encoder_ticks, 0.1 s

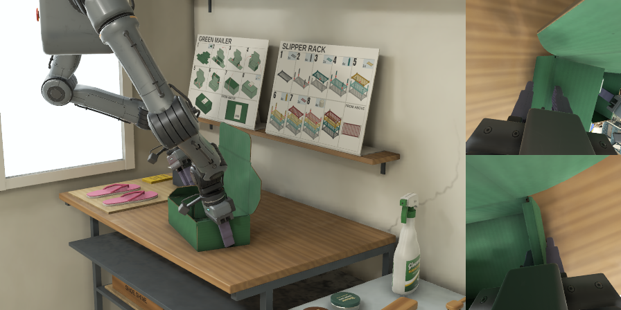R joints 27 21 -81 77 -23 -52 91, 373 -52 22, 29 5 -96, 17 -99 0, 13. L joints -25 24 -3 104 -40 -38 68, 326 226 103, 37 -32 -87, 16 -90 40, 34. Torso joints 681. Base. Camera -11 -1869 695, 21 95 -23, 98 -22 0
2354,2286,1121,2920,1791,1452,3087,13,1759,2316,2009,3235,1594,1615,2819,34,681,0,0,2048

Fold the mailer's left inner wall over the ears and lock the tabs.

2355,2284,1095,2909,1830,1465,3078,0,1778,2288,1956,3237,1657,1552,2783,56,680,0,0,2048
